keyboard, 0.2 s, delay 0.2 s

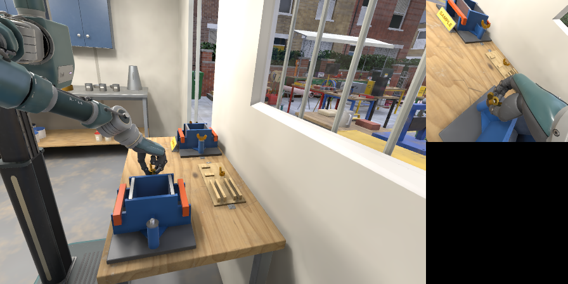R -186 370 621, 0 100 2, 80 -2 60, 16, tips 15 30 125, 24 62 125, 7 60 125, -10 43 56, -22 41 51. Base. Camera 478, 2 38 93, 100 -6 0

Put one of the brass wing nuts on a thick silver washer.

> r20 z14 thumb 0 -7 0 index 0 7 0 middle 0 8 0 ring 0 0 2 little 0 -1 2
